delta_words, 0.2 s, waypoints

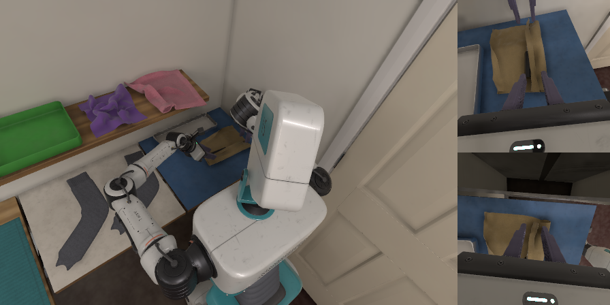R 198 972 898, 1 100 1, 56 0 -83, 36. L 32 972 776, 55 74 39, 58 0 -81, 36. Base. Camera 1020, 9 77 63, 99 -12 0

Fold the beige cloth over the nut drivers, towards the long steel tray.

R down 22 close 12 L left 2 down 24 near 2 tipaway 0 close 12 B499500500
